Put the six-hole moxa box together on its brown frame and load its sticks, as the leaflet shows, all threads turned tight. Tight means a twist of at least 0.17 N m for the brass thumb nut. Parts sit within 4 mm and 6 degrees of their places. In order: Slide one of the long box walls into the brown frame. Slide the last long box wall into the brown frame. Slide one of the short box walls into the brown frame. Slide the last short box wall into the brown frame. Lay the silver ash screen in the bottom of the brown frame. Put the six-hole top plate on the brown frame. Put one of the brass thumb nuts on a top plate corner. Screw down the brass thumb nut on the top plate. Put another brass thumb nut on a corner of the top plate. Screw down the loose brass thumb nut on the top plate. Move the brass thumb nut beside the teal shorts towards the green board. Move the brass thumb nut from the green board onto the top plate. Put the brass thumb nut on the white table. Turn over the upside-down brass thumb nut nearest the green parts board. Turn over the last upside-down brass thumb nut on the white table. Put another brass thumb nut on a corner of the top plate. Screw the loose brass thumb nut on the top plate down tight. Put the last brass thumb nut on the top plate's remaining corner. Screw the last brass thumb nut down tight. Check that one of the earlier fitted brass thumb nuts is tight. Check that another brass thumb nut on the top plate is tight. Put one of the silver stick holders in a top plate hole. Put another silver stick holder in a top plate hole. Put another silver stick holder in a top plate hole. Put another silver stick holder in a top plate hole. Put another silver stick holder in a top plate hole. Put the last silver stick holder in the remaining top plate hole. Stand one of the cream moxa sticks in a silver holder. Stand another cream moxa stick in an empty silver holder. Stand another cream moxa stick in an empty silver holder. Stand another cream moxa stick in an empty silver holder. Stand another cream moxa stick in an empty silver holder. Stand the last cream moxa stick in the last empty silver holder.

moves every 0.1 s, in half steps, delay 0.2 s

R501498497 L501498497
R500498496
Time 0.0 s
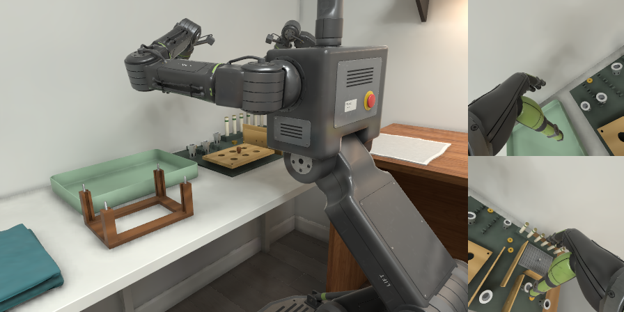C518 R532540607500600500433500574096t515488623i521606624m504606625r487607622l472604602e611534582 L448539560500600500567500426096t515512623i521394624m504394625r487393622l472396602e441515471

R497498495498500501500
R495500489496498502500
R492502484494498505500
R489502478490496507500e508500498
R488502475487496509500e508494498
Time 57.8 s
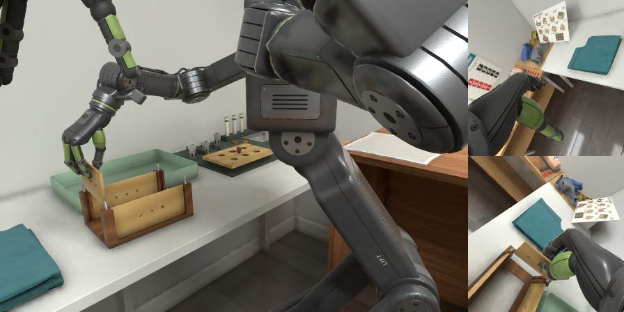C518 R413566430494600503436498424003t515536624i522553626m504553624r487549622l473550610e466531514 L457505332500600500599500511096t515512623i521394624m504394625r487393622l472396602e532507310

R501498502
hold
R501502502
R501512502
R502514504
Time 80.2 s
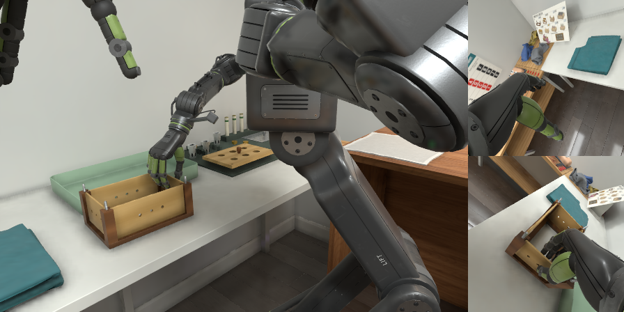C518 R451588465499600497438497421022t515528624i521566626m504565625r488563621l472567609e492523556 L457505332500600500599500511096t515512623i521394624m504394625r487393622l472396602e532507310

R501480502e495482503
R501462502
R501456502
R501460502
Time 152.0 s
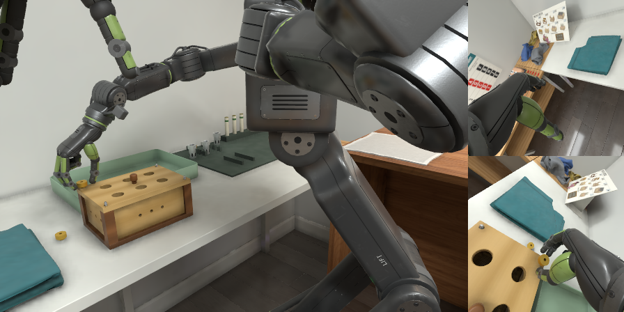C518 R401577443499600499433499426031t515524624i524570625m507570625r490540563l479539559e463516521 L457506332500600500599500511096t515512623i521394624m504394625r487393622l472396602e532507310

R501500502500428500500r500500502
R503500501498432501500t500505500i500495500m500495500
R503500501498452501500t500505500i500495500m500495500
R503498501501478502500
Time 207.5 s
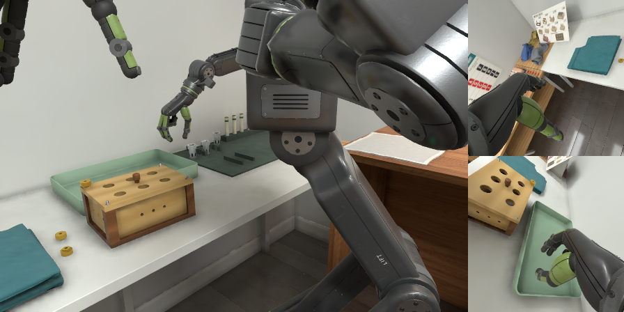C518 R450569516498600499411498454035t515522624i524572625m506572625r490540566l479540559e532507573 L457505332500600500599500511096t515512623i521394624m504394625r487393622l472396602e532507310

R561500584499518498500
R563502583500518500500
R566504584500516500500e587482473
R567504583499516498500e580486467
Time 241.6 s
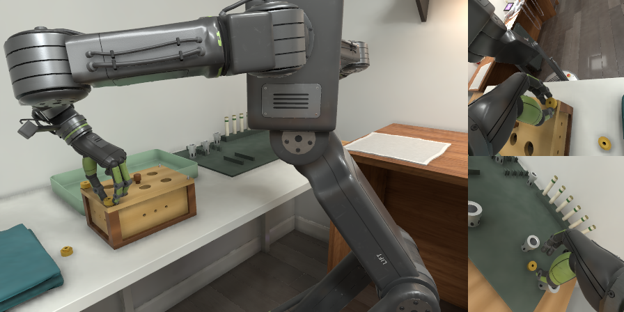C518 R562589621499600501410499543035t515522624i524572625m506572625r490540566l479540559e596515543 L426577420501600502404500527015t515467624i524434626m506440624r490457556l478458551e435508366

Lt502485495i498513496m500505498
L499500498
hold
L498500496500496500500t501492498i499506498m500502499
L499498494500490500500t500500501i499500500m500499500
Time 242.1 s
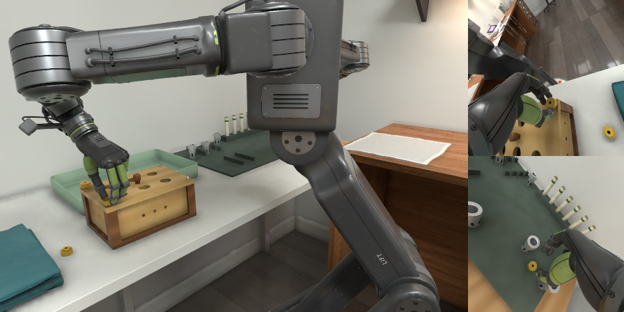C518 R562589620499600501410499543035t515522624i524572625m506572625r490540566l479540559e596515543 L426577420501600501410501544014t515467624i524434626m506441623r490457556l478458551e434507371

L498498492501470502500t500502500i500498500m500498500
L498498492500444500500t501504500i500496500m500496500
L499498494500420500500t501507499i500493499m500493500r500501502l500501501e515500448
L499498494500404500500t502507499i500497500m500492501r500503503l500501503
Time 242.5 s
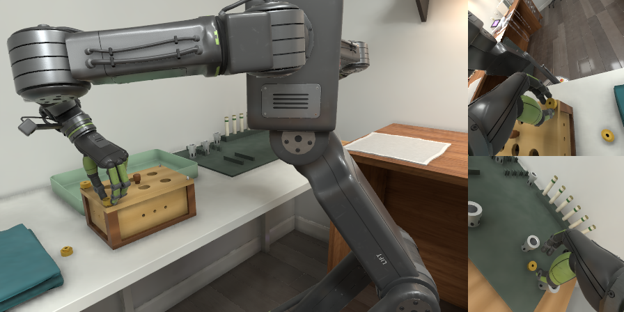C518 R562589621499600501410499543035t515522624i524572625m506572625r490540566l479540559e596515543 L426577420501600501406500534018t514469625i523433626m506439624r490457556l478458551e434507368

L500496496499396498500t501505500r500502506l500501503
L501498497499394498500t500501500i500502500r500501504l501502505e536500420
L499498498500394500500l501500503
L499498498500396500500r500500502l500499503e549488418
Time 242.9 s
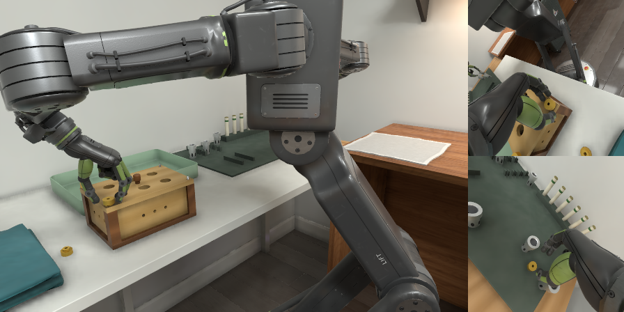C518 R562589620499600501410499543035t515522624i524572625m506572625r490540566l479540559e596515543 L426577419500600501405501468032t515477624i523429626m506431625r490460559l478459553e439508355

L500500496502396499500r500500502l500500502
L498498496501396502500r500500502l500500502
L498498496501404502500r500500502e539468452
L499498498503424501500r500500502l501500501
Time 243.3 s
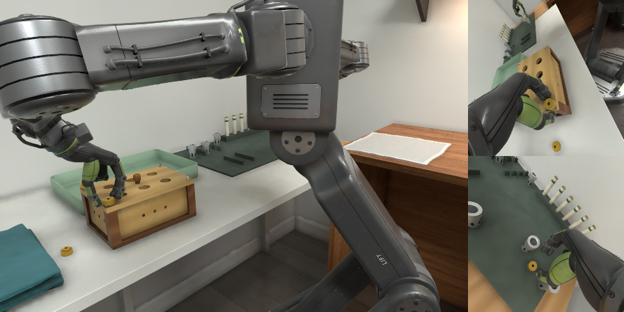C518 R562589621499600501410499543035t515522624i524572625m506572625r490540566l479540559e596515543 L425577418500600500465500406031t515476624i523430625m506430625r490460563l478460558e451505335

L497498499503438501500r500500502
L497500499500442500500t500498500i500502500m501501500l501501501e514496484
Re500502500 L497500499500440500500t500496500i500510500m501509500e516520483
L499502498501440502500i500504500e521542483
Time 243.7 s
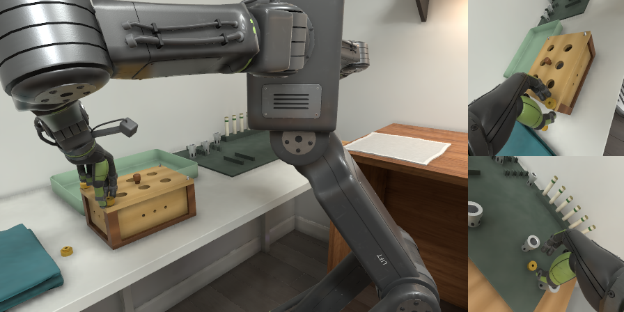C518 R562589621499600501410499543035t515522624i524572625m506572625r490540566l479540559e596515543 L425577418500600500515500401031t515476624i523430625m506430625r490460565l479460559e455501330

L496500497502442504500t500496500i500505500m500504500e517548489
L494500496503456501500t500497500i500499499m500503500
L495498498503478501500t500497500i500499500e505518497
L496498500500500500500t500497499i500503499
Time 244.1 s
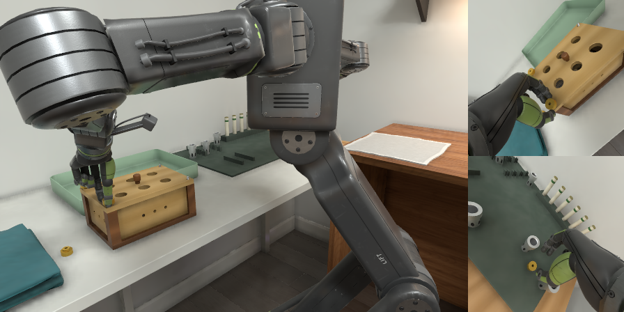C518 R562589621499600501410498543035t515522624i524572625m506572625r490540566l479540559e596515543 L425577418499600500556501417021t515472624i524435626m507438625r490460566l479461560e459508327

L498500501498520501500t501491498i499506499m499503499r500500497l500500498
L500502500499540498500t501488497i499507499m499504498l500500497
L502502499499554498500t500494498i500503499m500501499r500500497e487466509
L502500499499560498500t500492498i500507498m500502499r500500497l501500497
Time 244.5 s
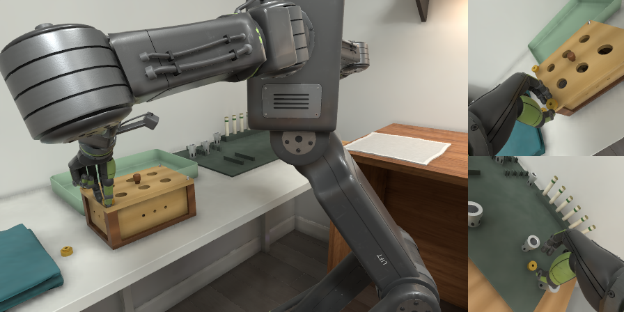C518 R562589620499600501410499543035t515522624i524572625m506572625r490540566l479540559e596515543 L425577418499600500558501418018t515471624i524436625m506440625r490460565l479461559e459509327

L501500497499562498500t501491498i499508498r500500497
L502500499502562499500t502490498m500504499r500500497l501499498
L504498498502564499500i498509498r500500497l500500498
L504498498501572497500t502489496i499510497m500504498l500500498
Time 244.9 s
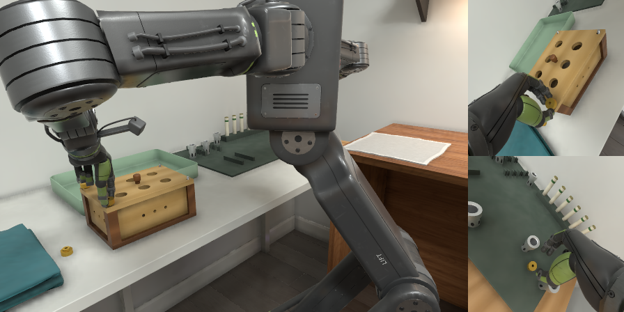C518 R562589621499600501410499543035t515522624i524572625m506572625r490540566l479540559e596515543 L425577418500600500519500402016t514469624i524436625m506441624r490460561l479461555e456504329

L502498499502588499500t502488496m500505498r500499498l500500498e460512546
L503498501502598499500t501487496r500499498l500499498
L501498502502604499500i498511497
L500498500502608499500t502486496r499499499l500499499e452508579
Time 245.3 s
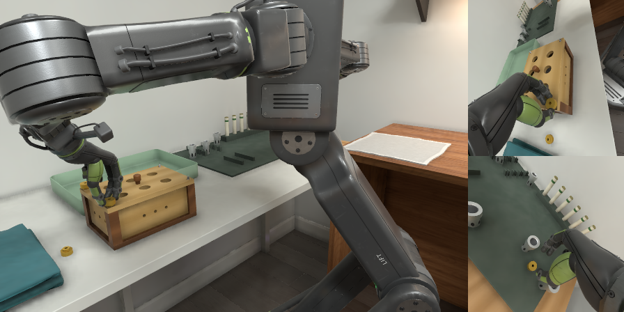C518 R562589620499600501410499543035t515522624i524572625m506572625r490540566l479540559e596515543 L425577419500600501464501407015t515469624i524436626m506442624r490460558l479460553e450507336

L500498500501608502500l500499499
L499498498501606502500r500498499e460500586
L499500498500606500500i498512496
L499500498499598503500e476490570
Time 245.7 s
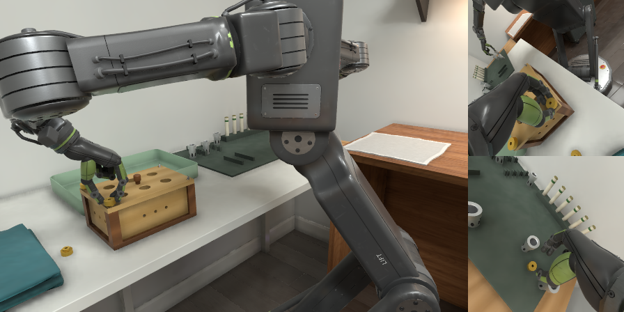C518 R562589621499600501410499543035t515522624i524572625m506572625r490540566l479540559e596515543 L426577420501600502404501471015t516468624i524435626m506442624r490459557l478459551e438509357

L499500498499582503500
L497498499499558503500
L497498499501528502500
L496500497
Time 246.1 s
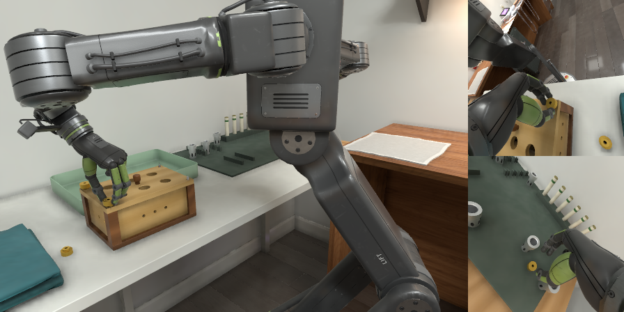C518 R562589621499600501410499543035t515522624i524572625m506572625r490540566l479540559e596515543 L427578420501600502405501532015t516468624i524435626m506442624r490457556l478459551e435508368

hold
hold
L497498495498492501500t500493498i499507498m500502499
L496498493498482501500t500499500i500501500m500501500
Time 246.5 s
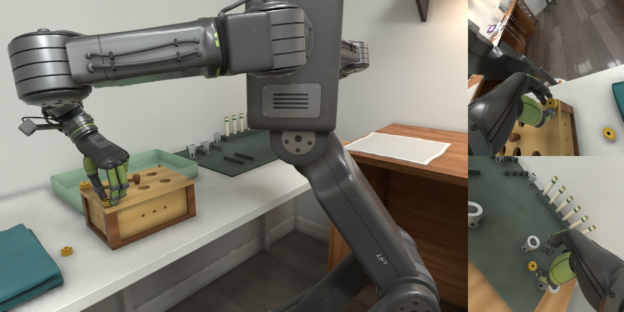C518 R562589620499600501410499543035t515522624i524572625m506572625r490540566l479540559e596515543 L427578420501600502410500544015t516469624i524436626m506442624r490457556l478459551e434508369

L496498493500458500500t500502500i500498500m500498500e505498478
L496496493500432500500t501504500i500496500m500496500e512498456
L498498492500410500500t501506500i500494500m500491500r500501502l500501501e520504437
L499498494500400500500t501506500m500490500r500501504l500501503e526502427
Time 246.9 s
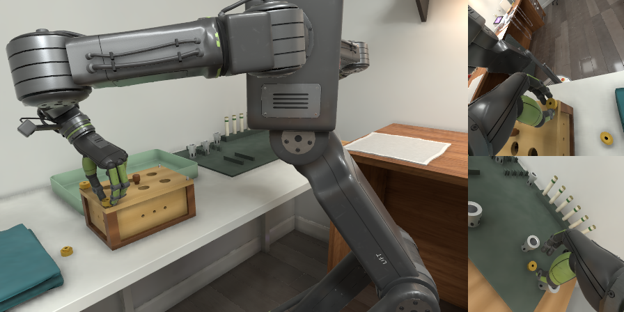C518 R562589621499600501410499543035t515522624i524572625m506572625r490540566l479540559e596515543 L426577419501600501404501529018t515470624i524435626m506441625r490457556l478459551e435508367

L499498494500396500500t500503500i499498499l500501503
L500498496500394500500m500497500r500501506l501501505
L498498496500394500500t499500500i500501500m500501500e548492416
L498500496500394500500r500501505l500500503
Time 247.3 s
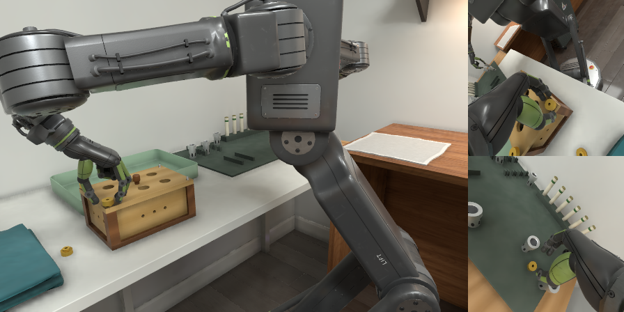C518 R562589620499600501410499543035t515522624i524572625m506572625r490540566l479540559e596515543 L426577418500600501409501459032t516476624i524429626m506430625r490458559l478460553e440509352

L500500496500394500500r499500502l500500502
L500500496500400500500r500500502l500500502e544474445
L498498496501414502500r500500501
L497498499503430501500
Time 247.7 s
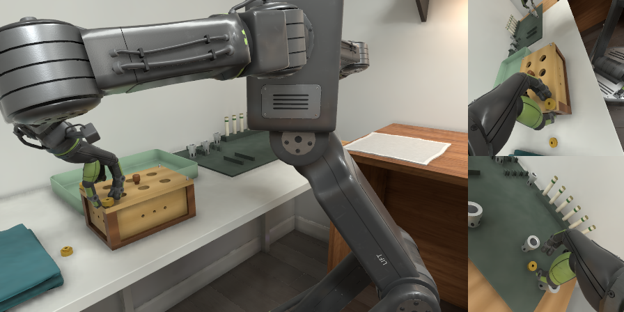C518 R562589620499600501410499543035t515522624i524572625m506572625r490540566l479540559e596515543 L425577418500600500466500406031t515477624i524430626m506430625r490460565l478460558e451507335

L499500498503438501500l500501501
L499500498500440500500t500491501i500506500m500504501
Re500498500 L499500498500440500500e517526485
L497500499503440501500t500495500i499506500m500505500e522552485
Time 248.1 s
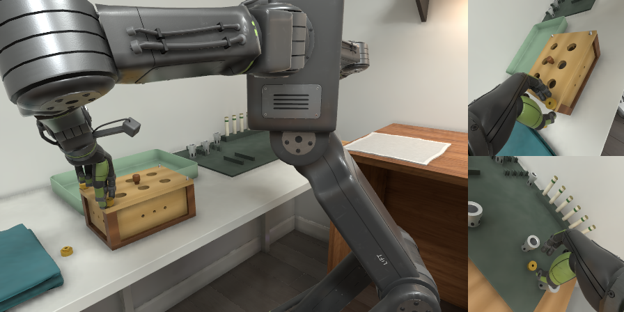C518 R562589621499600501410499543035t515522624i524572625m506572625r490540566l479540559e596515543 L425577418499600500521500402031t515477624i524430626m506431625r490460566l478461559e456502329

L495500498503450501500t500500499i499505499m500506499
L495500498501470502500t501493498i499504499m500503499l501500499
L496500500501492502500t502485496i499506498m500504498r500500497l501499498
L497500499500510500500t503479494i499507498m499505497l501500497
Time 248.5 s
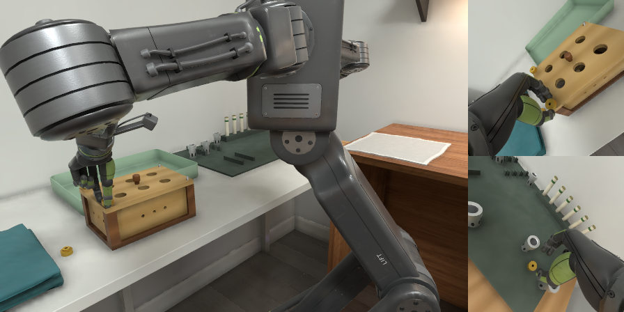C518 R562589620499600501410499543035t515522624i524572625m506572625r490540566l479540559e596515543 L425577417500600501559501420020t514471625i524436626m506436625r490460566l478461560e460509327

L499500498500530500500r500500497l501500497e495478503
L500500500499550498500i499509497r500500497l501500497e485460510
L500500500499558498500t503487496i499509497m500501500r500500497e480458514
L500500500499558498500t503489497r500500497l500500498
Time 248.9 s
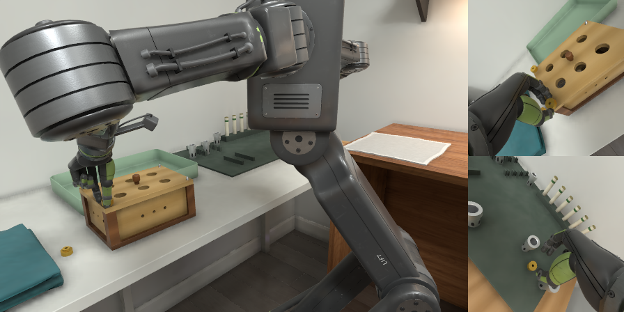C518 R562589620499600501410498543035t515522624i524572625m506572625r490540566l479540559e596515543 L425577417499600501555501416015t514468624i524435626m506440623r490460563l479461557e460508327

L502500499500558500500r500500497l500500498
L503500501502560499500i498509498l500500498
L504498500501562497500r499499497l500499498
L504498500501574497500
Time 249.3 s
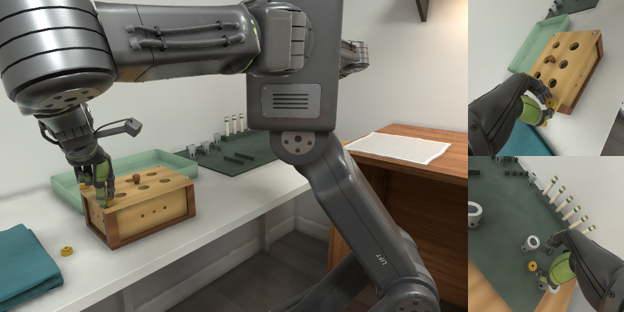C518 R562589621499600501410499543035t515522624i524572625m506572625r490540566l479540559e596515543 L425577418499600500514500401015t514468624i524435625m506440624r491460559l479461554e456502330

L504498500502590499500t503487496l500499499
L503498501502602499500t503488496r500499499l500499499e451512564
L501498502502606499500
L501498502501606502500t502487496i499510497m500502499r500498499l500499499
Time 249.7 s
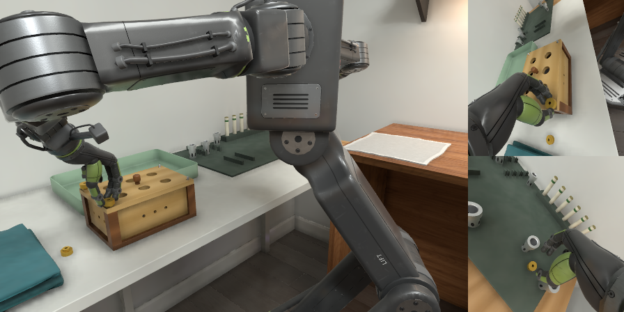C518 R562589620499600501410499543035t515522624i524572625m506572625r490540566l479540559e596515543 L425577418500600501459501409016t514468624i524435626m506440624r490459557l479460552e450507337

L502500499501606502500t502485496i499511497m500503499e456502586
L502500499501606502500t502484495i499512496
L499500498501606502500m500503499e470492579
L499500498498594501500t502487496i498511497
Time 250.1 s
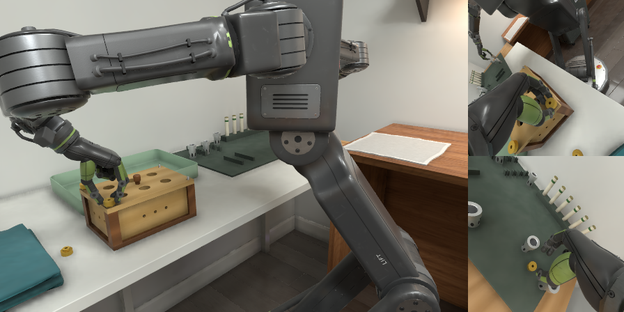C518 R562589621499600501410499543035t515522624i524572625m506572625r490540566l479540559e596515543 L426578419501600502406501466015t515468624i524435626m506440624r490457556l478458551e439508354

L499498498499576503500t502485495i497512496
L496498497499548503500
Li498513496
hold
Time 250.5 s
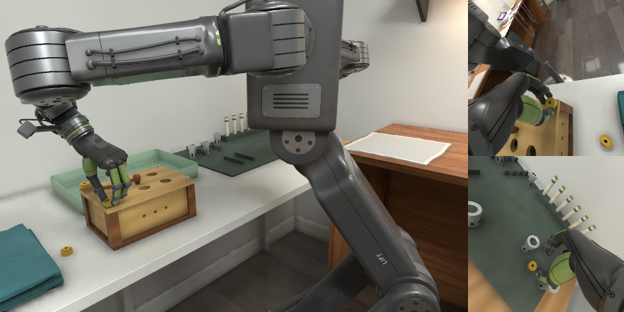C518 R562589621499600501410499543035t515522624i524572625m506572625r490540566l479540559e596515543 L427578419501600502407501536015t514467624i524434626m506440624r490457556l478458551e434507368

hold
L498500496500492500500t502490497i499508498m500502499
L499498494500482500500t500498500i499502500m500501500
L499498494501458502500t500502500i500498500m500499500e506496472
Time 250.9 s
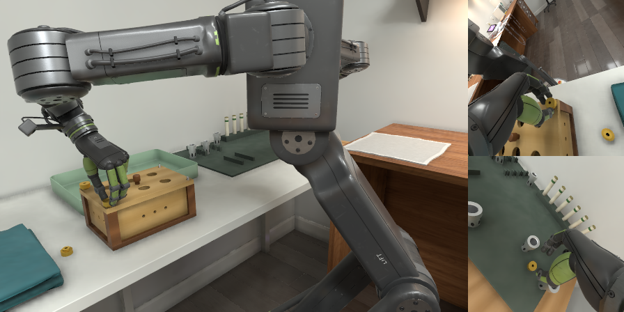C518 R562589621499600501410499543035t515522624i524572625m506572625r490540566l479540559e596515543 L427578419501600501410500543015t514467624i524434626m506440624r490457556l478458551e434507370

L499496494501432502500t501503500i500496500m500497500
L499496494500410500500t502507500i500493500m500493500r500500501l500500501
L499498494499400498500t502507500i500496500m500492501r500502504l500501504e528504426
L499500494500394500500i500499500r500501503l501503504
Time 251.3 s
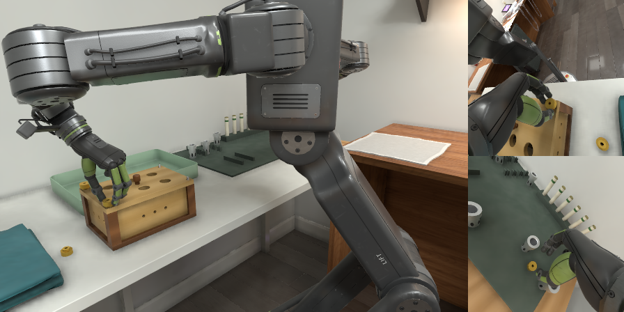C518 R562589621499600501410499543035t515522624i524572625m506572625r490540566l479540559e596515543 L426577419500600501401500514020t513470624i524433626m506438624r490457556l478458551e435507364

L500500496500394500500t501502500i500502500r500502506l500501504e543494414
L500498496502394499500m501500500l500500502
L498498496502394499500m501500500r500500504l500500502e552490421
L498498496500394500500r500500502
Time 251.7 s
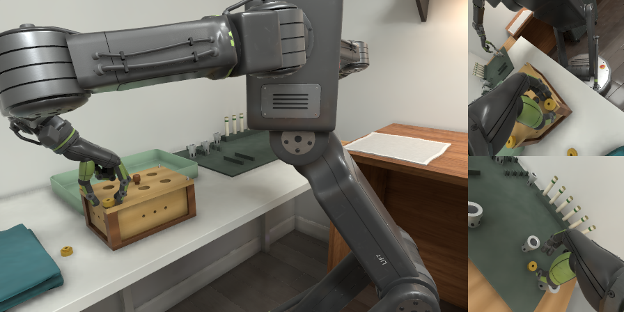C518 R562589620499600501410499543035t515522624i524572625m506572625r490540566l479540559e596515543 L426577418500600500419500441032t515476624i524429626m506430625r490459560l478461555e443508347

L498500496500398500500r500500502l501500502e544470445
L499500498501414502500r500500502
L499498498501432502500r500500502l500500502
L499498498501440502500
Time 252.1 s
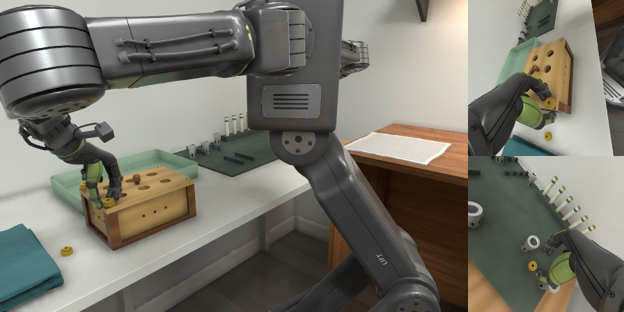C518 R562589620499600501410499543035t515522624i524572625m506572625r490540566l479540559e596515543 L425577417500600499484500401031t515477624i524430626m507430625r490460564l478461557e453504333

Re500498500 L497500499503442501500t500495500i500507499m500505500l500501501e518508482
Re499498498 L497500499503440501500e520534481
L496502497500438500500t500495500i500506500m500505500e518548487
L495500498501450502500t500496500i499500500m500505500e513544494
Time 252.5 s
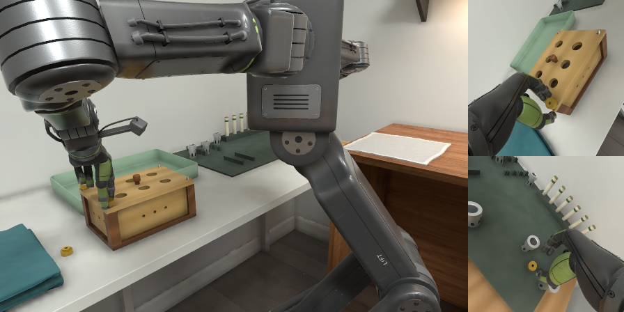C518 R562589621499600501410499543035t515522624i524572625m506572625r490540566l479540559e596515543 L425577417499600500531500405029t515475624i524432626m507431625r490460566l478461559e457501328

L496500497503468501500t500496500
L496498497503490501500t500496499i499503499m500501499r500500499
L497500499500510500500t501490497i499507498m499502498r500500497l501499498
L498500501497530499500t501491497i500506499
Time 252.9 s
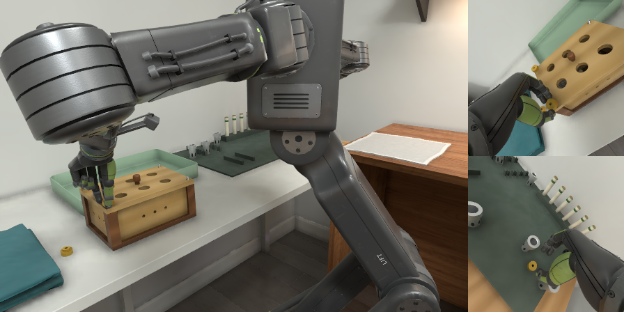C518 R562589620499600501410499543035t515522624i524572625m506572625r490540566l479540559e596515543 L425577417499600501563501422020t515471625i524435626m507438625r490460566l478461559e460510326

L500502500499548498500t501491498i500506499m500502500r500500497l501499497e489472505
L502500499499558498500r500500497
L499500498500560500500i499507498m500501500r500500497l500500498e484478512
L502500499500562500500t501494498r500500497l500500498
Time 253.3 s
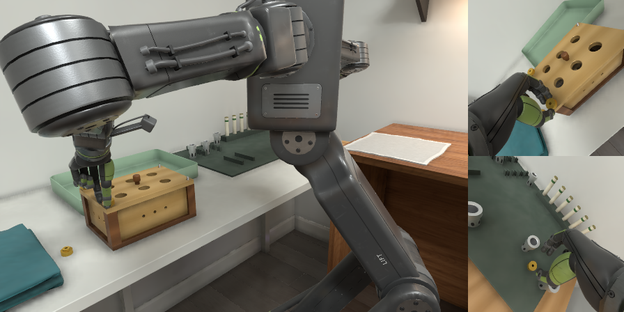C518 R562589620499600501410499543035t515522624i524572625m506572625r490540566l479540559e596515543 L425578417500600500546500411017t515470624i524436626m506440624r490460563l479460557e459507327

L502498499501562497500t501492498i498509498m500502499r500500497l500500498
L504500498501566497500t502491497i498510497l500499498
L504498498502580499500m500502499r500499497l500499498
L503498501502594499500t502488497i499511497m500504499l500499498e455512553
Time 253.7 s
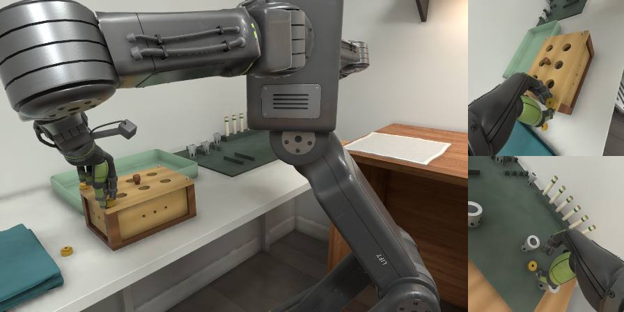C518 R562589621499600501410499543035t515522624i524572625m506572625r490540566l479540559e596515543 L425578417500600500502500400016t514469624i524435626m506440624r490460560l479460554e455505330

L501498502502604499500m500503499
L501496502502606499500r499499499l500499499
L502498499502606499500t502487496e453506581
L502498499501606502500t502486495i498512496m500503498r500499499
